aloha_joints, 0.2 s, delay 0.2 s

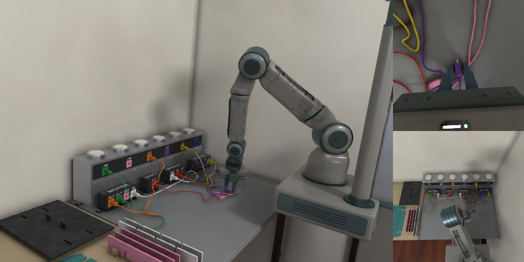R joints -32 47 -23 134 -2 -4 76, 433 11 21, 16 -25 -95, -84 -54 0, 21. Torso joints 586. Camera -155 1229 573, 53 -82 -22, -83 -55 8
[-0.564, 0.825, -0.403, 2.333, -0.042, -0.062, 1.335, 0.19, 0.586]

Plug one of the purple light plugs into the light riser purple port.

[-0.560, 0.833, -0.400, 2.330, -0.041, -0.069, 1.335, 0.16, 0.586]
